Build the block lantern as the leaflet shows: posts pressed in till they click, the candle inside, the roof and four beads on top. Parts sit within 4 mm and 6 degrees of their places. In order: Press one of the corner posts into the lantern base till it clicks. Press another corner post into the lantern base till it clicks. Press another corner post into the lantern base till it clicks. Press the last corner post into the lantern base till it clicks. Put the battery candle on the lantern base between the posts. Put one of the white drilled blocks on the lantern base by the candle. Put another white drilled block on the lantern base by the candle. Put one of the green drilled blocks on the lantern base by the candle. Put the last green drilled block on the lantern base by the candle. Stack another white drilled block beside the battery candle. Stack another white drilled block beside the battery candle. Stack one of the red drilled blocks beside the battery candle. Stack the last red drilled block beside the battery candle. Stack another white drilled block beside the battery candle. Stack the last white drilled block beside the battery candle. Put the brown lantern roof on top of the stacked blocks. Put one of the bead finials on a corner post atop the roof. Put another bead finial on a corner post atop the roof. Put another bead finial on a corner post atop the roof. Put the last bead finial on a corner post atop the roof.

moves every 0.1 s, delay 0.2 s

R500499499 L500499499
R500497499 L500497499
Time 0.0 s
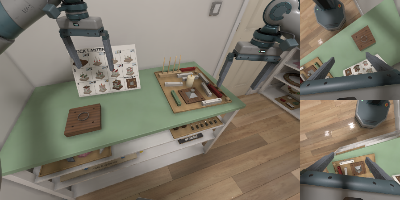C545 R585584356500600500401500512128e635552297 L438567364500600500401500512128e372537326 E507544

R500492499e499494502 L500492499e502494501
R500484499e498487502 L500484499e502487501
R499475499e498479502 L500476498e503480502
R499470498e498475502 L500471498e503475502
R499470498e498474502 L500470498e502474502
R500470499e498473502 L500470499e502472502
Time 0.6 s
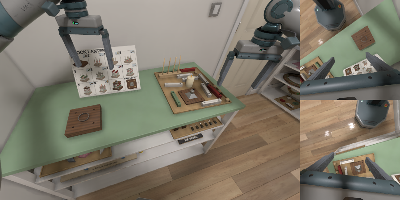C545 R585583356500600500401500512128e635551297 L438566364500600500401500512128e372536326 E507544

R500470499e499471502 L500469499e502471501
R500473499e499473501 L500472499e501474501
R500473499e499474501 L500473499e501474501
R500473499e499474501 L500473499e501474501
R500472499e499474502 L500473499e501474501
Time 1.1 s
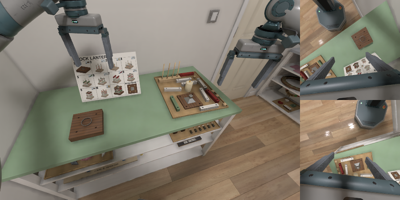C545 R585582356500600500401500512128e634551298 L438565364500600500401500512128e373536326 E507544

R500472499e499474502 L500472498e501474501
R500471498e499473502 L500471498e502474502
R500471498e499472502 L500470498e502472502
R500473498e499472501 L500473499e501473501
R500478499e500476501 L500478499e500476501
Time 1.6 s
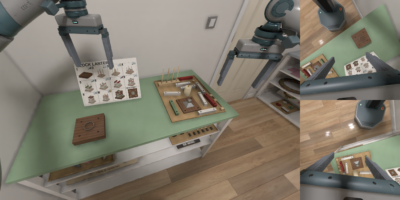C545 R585582356500600500401500512128e635551297 L438566364500600500401500512128e372536326 E507544

hold
hold
hold
hold
hold
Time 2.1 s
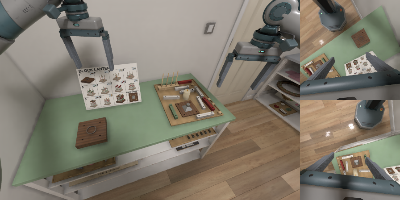C545 R585584356500600500401500512128e635553297 L438568364500600500401500512128e372537326 E507544

hold
hold
B502496506
B505489518
B508481533
B512474545
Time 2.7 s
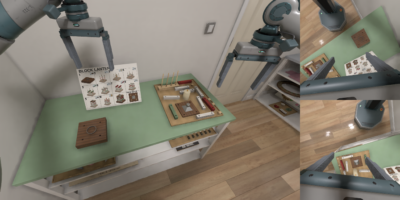C545 R585584356500600500401500512128e635553297 L438568364500600500401500512128e372537326 E507544

B515467556
B518462565
B520458572
B522456575
B522456576
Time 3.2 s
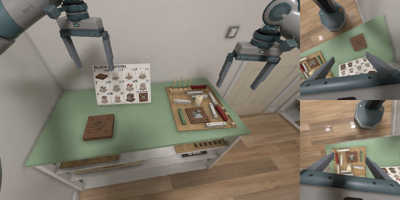C545 R585584356500600500401500512128e635553297 L438568365500600500401500512128e372537326 E507544

B521458574
B519461569
R498498498 B517466560
B513471550
B510478538
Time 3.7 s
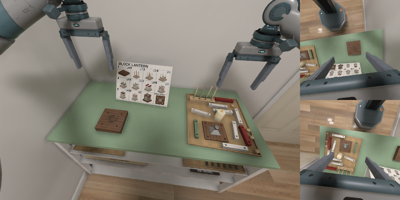C545 R585585356500600500401500512128e634553297 L438568364500600500401500512128e371537326 E507544

B506486525
B503494512
B502498509
B504498519
B508497534
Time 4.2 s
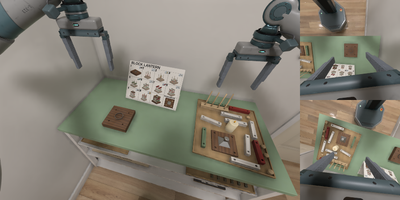C545 R585584355500600500401500512128e634552297 L438568364500600500401500512128e371537325 E507544

B511495547
B514494557
B516493566
B517493572
B518493575
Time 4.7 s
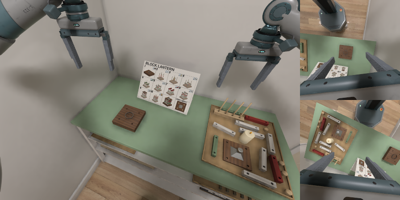C545 R585584356500600500401500512128e635553297 L438568365500600500401500512128e372537326 E507544

B518493575
B517493572
B515493566
B513494557
B510495545
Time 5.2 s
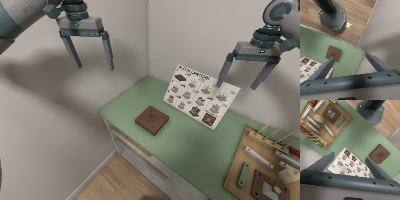C545 R585584356500600500401500512128e635552297 L438568364500600500401500512128e372537325 E507544

B507497532
B504498518
hold
hold
hold
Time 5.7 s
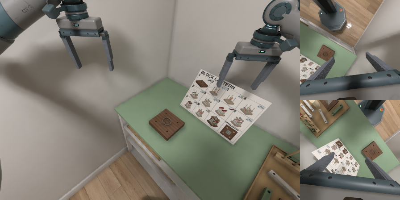C545 R585584355500600500401500512128e635552297 L438568364500600500401500512128e372537325 E507544

hold
hold
E498500
E483502
E455505
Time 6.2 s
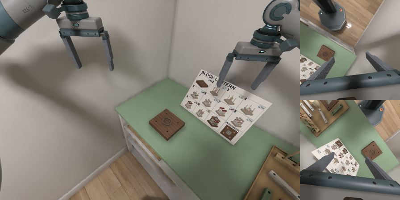C545 R585584356500600500401500512128e635553297 L438568364500600500401500512128e372537326 E507544

E420509
E389513
E369516
E363516
E374515
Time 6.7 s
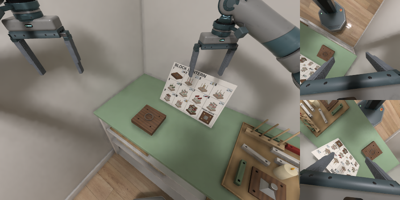C546 R548584376500600500401500485128e612552333 L404567345500600500401500485128e351536290 E492546

E399512
E435508
hold
hold
hold
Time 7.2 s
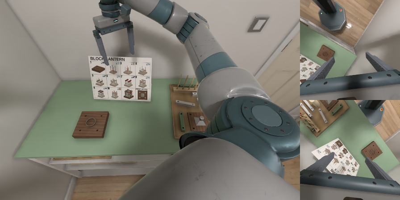C551 R454582381500600500428500431128e531551382 L355566272500600500428500431128e343535197 E457550

hold
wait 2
R504490501e502493500
R509484503500500500460e508485500
R523491510501500501460e527478500
R538506518501500501460e549479499
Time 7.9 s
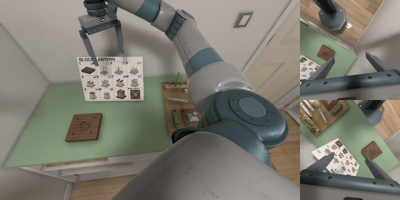C551 R448582379500600500431500428128e524550384 L353566266500600500431500428128e345535190 E454550

R550521524501500501460e564483497
R557530528500500501460e567495495
R559534529500500501473
R560536529
R559536529
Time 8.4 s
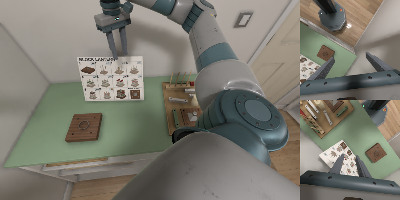C551 R461584386499600501431500428046e543543384 L353565266500600500431500428128e345535190 E454550

R559536529
R559535529501500501500
R560535529
R560535529
R560535529
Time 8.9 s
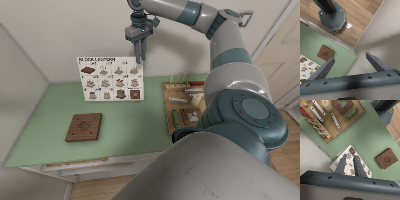C551 R484599398498600501431499428028e566549379 L353565266500600500431500428128e345535190 E454550

R559535529501500500500
R559535529
R559535529502500501500
R559535528
R555533526
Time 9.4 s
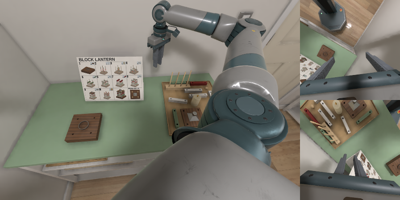C551 R507613410497600501431499428028e584554371 L353565266500600500431500428128e344535190 E454550

R550529524
R539523519
R529516514
R517509507
hold
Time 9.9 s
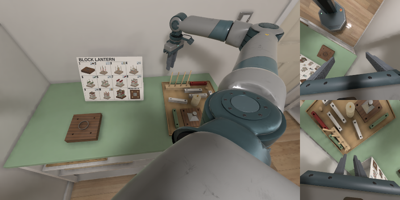C551 R527626421496600502431499427028e595554364 L353565266500600500431500428128e344535190 E454550

R503500500
hold
hold
hold
hold
hold
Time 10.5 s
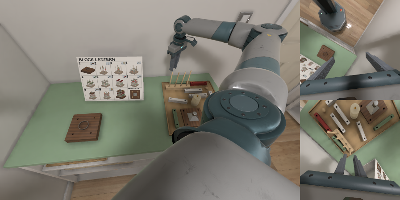C551 R532629423497600503431500427028e596554363 L353565266500600500431500428128e344535190 E454550

hold
R499497497
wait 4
R501507498501501501500
R501516497502501502500
R502527497
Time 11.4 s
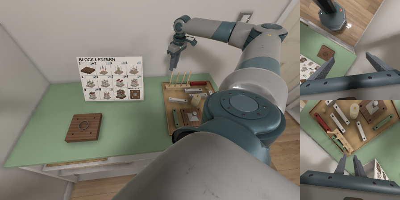C551 R531629423497600503431500427028e597554363 L353565266500600500431500428128e344535190 E454550

R501531497
R501529498
R500524499
R500515499
hold
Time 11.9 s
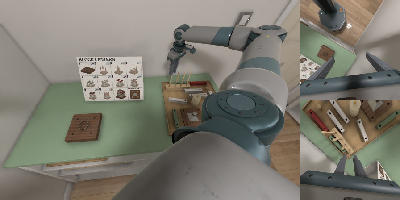C551 R532639422495600504431500428028e597555363 L353565266500600500431500428128e344535190 E454550

hold
R500499498501500500472
hold
hold
hold
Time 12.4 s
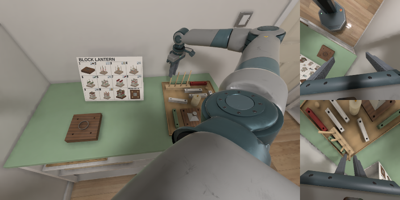C551 R532642422495600505431500428010e597556363 L353565266500600500431500428128e344535190 E454550

hold
hold
R500489499
R499478498
R494464495499502500500
R486457489499504500500
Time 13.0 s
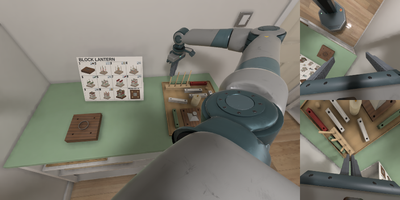C551 R532641422495600505431500428006e597556363 L353565266500600500431500428128e344535190 E454550

R470465479499506500500
R456478469499508500500
R445491462499509499500e476504518
R440496459499509499500e469504521
R439498458499509500500e465504522
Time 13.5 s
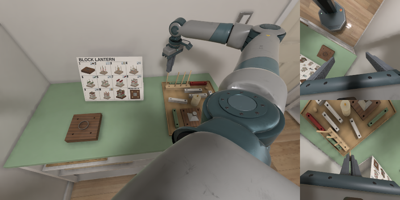C551 R522629416496600505426500433006e596555364 L353565266500600500431500428128e344535190 E454550

R439498458499509500500
R439498458499509500500
R439499457499509500500
R438499457499509500500
R439499457499509500500
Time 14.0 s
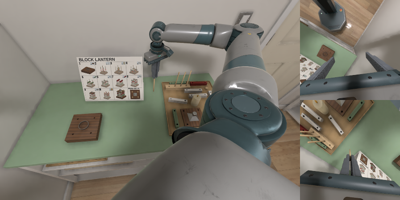C551 R498629400497600504418500443006e584557372 L353565266500600500431500428128e344535190 E454550

R438499457499509500500e441506521
R439499458499509500500
R438499458499509500500
R439498458499509500500
R439499458499509500500
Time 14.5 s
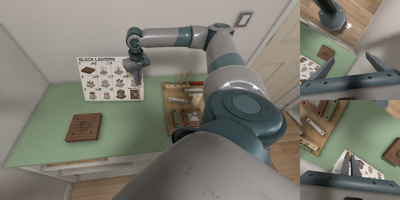C551 R474629384498600503411500454006e563560380 L353565266500600500431500428128e344535190 E454550

R439499458499509500500
R439499458499509500500
R439499457500509500500e427504500
R439499457500509500500
R439499458500509500500
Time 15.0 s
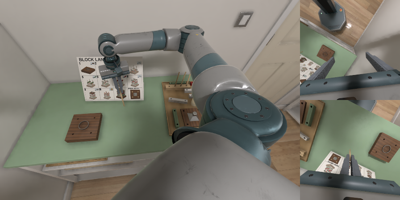C551 R450629368500600502406500465006e537563384 L353565266500600500431500428128e345535190 E454550

R439499458499508501500
R439498458499509501500
R439498458499509501500
R439499458499509501500e431503477
R439499458499509501500e431501473
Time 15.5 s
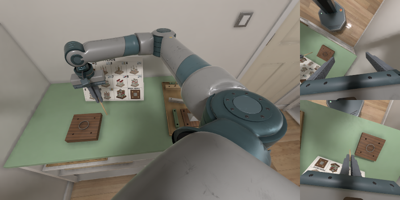C551 R426629351500600502403501477006e508565381 L353566266500600500431500428128e345535190 E454550

R439499458500509501500e434501470
R439499458500509501500e434499466
R440499459500509501500
R445499462499508501500
R452500466499507501500
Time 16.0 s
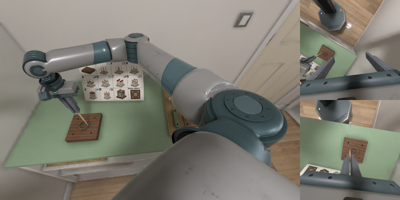C551 R402629335501600501401501489006e482565370 L353566266500600500431500428128e345535190 E454550

R465503475500505501500
R479507485500503501500
R490507493
hold
hold
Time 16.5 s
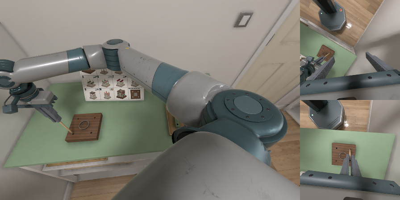C551 R386630324501600500400501497006e464565358 L353566266500600500431500428128e345535191 E454550

hold
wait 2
R502499500
R503499501
R504499501
hold
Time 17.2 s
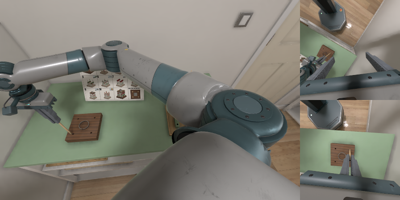C551 R385631324500600500400500497006e463566357 L353566266500600500431500428128e345535190 E454550

hold
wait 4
R501504502500501500500
R502509503
R502512503
R502512502500500501500
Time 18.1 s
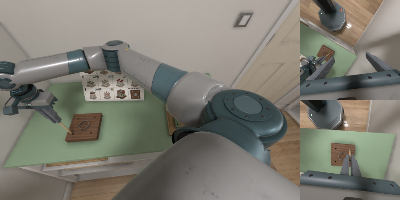C551 R385631324500600500400500497006e464567358 L353566266500600500431500428128e345535190 E454550

R502511501
R501511500
R501512500
R501514500
R502516500
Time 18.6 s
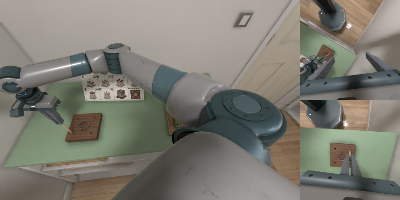C551 R386636325500600500400500498006e465570358 L353565266500600500431500428128e345535190 E454550

R502517500
R502515500
hold
hold
hold
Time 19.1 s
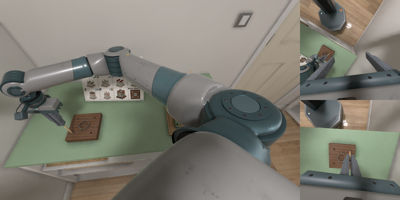C551 R385640325499600500400499498006e464572357 L353565266500600500431500428128e345535191 E454550

hold
R502507500
R502504500
R502500500
R502498500
R502497500
hold
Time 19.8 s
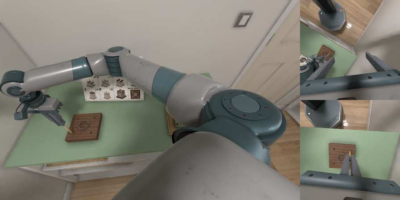C551 R385640325500600500400500498006e464572357 L353566266500600500431500428128e345535191 E454550

hold
R502498499
R502500499500500500519
Re498496499
R501500500
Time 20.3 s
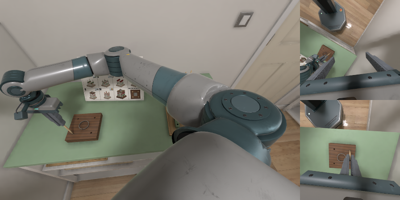C551 R386640325500600500400500498012e465572357 L353565266500600500431500428128e345535190 E454550

hold
R501498500
R502489500
R503477501
R507462504
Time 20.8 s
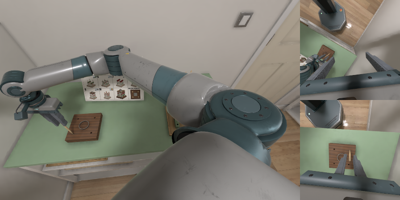C551 R386640325500600500400500498025e465571357 L353566266500600500431500428128e345535190 E454550

R514454508500500500506
R531462518
R547477528500500500496
R560491536
R566498539501500500500e563501537
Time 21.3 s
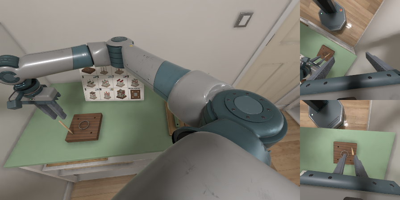C551 R391626328500600500400500498030e468565361 L353566266500600500431500428128e345535191 E454550

R568500539e565500534
R568501539501500500500e568498531
R568501539
R568501539
R568501540500500500500
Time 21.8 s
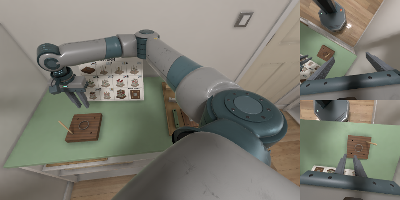C551 R415625343498600501400498498027e491564375 L353566266500600500431500428128e345535190 E454550

R568501540
R568501540
R567501539
R567501539501500500500e573495502
R567501539e573493498
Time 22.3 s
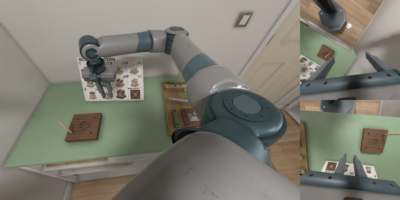C551 R441626359497600501400497498027e521564383 L353565266500600500431500428128e345535190 E454550

R567501539
R567501539
R567501539
R567500539
R567500539501500500500
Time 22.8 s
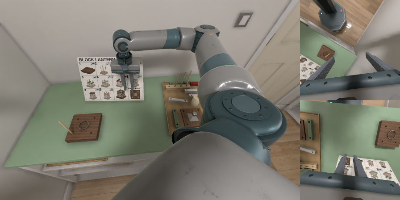C551 R467627375497600502400497498027e551562383 L353566266500600500431500428128e344535190 E454550

R567500539
R567500539
R567500539501501500500
R567500539
R567500539
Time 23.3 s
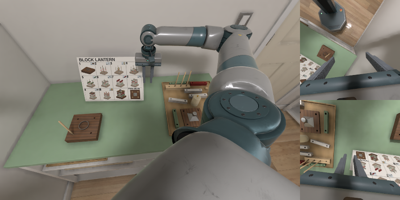C551 R493628391497600503400497498027e577559375 L353566266500600500431500428128e344535190 E454550

R567501539501500500500
R567500539
R566500539502500500500
R566500538
R561500535
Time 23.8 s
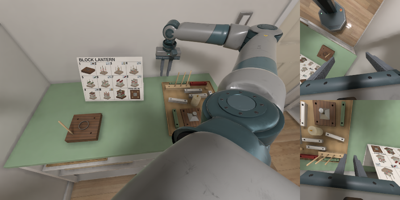C551 R519628407496600503400496498027e594555365 L353566266500600500431500428128e344535190 E454550

R555500531501500500500
R543499524
R530499517
R517498509501500500500
hold
